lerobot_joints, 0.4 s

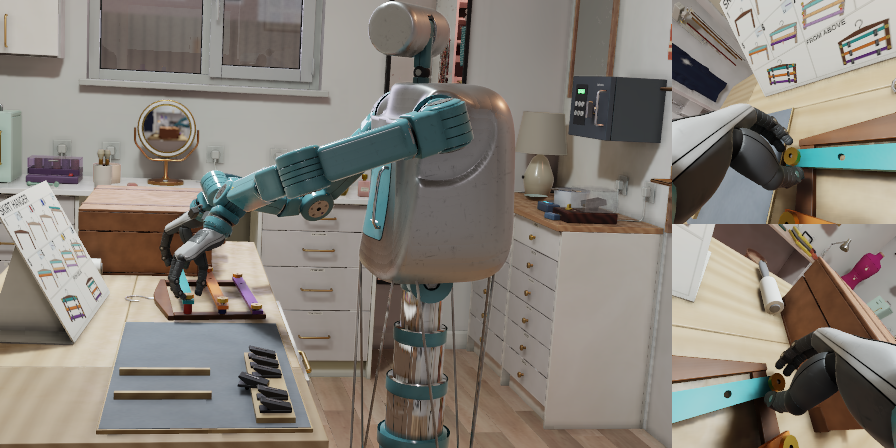R joints 38 17 -34 80 -3 -88 68, 566 -251 60, 0 0 -100, 75 -66 0, 34, tips 15 22 124, 24 71 125, 6 71 125. L joints 75 6 -101 71 41 -87 115, 539 68 61, 0 1 -100, -77 -64 -1, 34, tips 16 -22 124, 24 -71 125, 6 -72 125. Torso joints 410. Base. Camera 559 2048 530, -16 -97 -15, -99 16 5
{"right_j1.pos": 38.1, "right_j2.pos": 17.4, "right_j3.pos": -34.1, "right_j4.pos": 80.5, "right_j5.pos": -2.5, "right_j6.pos": -87.8, "right_j7.pos": 67.7, "right_grip.pos": 36, "right_thumb_x.pos": 15.0, "right_thumb_y.pos": 21.8, "right_thumb_z.pos": 124.2, "right_index_x.pos": 23.5, "right_index_y.pos": 71.3, "right_index_z.pos": 125.3, "right_middle_x.pos": 6.1, "right_middle_y.pos": 71.1, "right_middle_z.pos": 125.1, "left_j1.pos": 74.6, "left_j2.pos": 6.3, "left_j3.pos": -100.8, "left_j4.pos": 71.0, "left_j5.pos": 40.6, "left_j6.pos": -86.8, "left_j7.pos": 115.3, "left_grip.pos": 36, "left_thumb_x.pos": 15.5, "left_thumb_y.pos": -22.2, "left_thumb_z.pos": 124.5, "left_index_x.pos": 23.9, "left_index_y.pos": -71.5, "left_index_z.pos": 125.4, "left_middle_x.pos": 6.1, "left_middle_y.pos": -71.9, "left_middle_z.pos": 125.1, "t1.pos": 409.6, "forward.pos": 0.0, "left.pos": 0.0, "turn_left.pos": 0.0}

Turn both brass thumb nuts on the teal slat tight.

{"right_j1.pos": 36.6, "right_j2.pos": 29.6, "right_j3.pos": -36.7, "right_j4.pos": 86.4, "right_j5.pos": 19.4, "right_j6.pos": -68.9, "right_j7.pos": 38.8, "right_grip.pos": 36, "right_thumb_x.pos": 15.5, "right_thumb_y.pos": 21.3, "right_thumb_z.pos": 124.2, "right_index_x.pos": 23.5, "right_index_y.pos": 71.4, "right_index_z.pos": 125.3, "right_middle_x.pos": 6.1, "right_middle_y.pos": 71.1, "right_middle_z.pos": 125.1, "left_j1.pos": 77.8, "left_j2.pos": 16.8, "left_j3.pos": -105.8, "left_j4.pos": 83.4, "left_j5.pos": 35.9, "left_j6.pos": -66.5, "left_j7.pos": 94.7, "left_grip.pos": 36, "left_thumb_x.pos": 15.3, "left_thumb_y.pos": -22.5, "left_thumb_z.pos": 124.5, "left_index_x.pos": 23.9, "left_index_y.pos": -71.2, "left_index_z.pos": 125.3, "left_middle_x.pos": 6.1, "left_middle_y.pos": -72.6, "left_middle_z.pos": 124.8, "t1.pos": 410.2, "forward.pos": 0.0, "left.pos": -0.1, "turn_left.pos": 0.0}
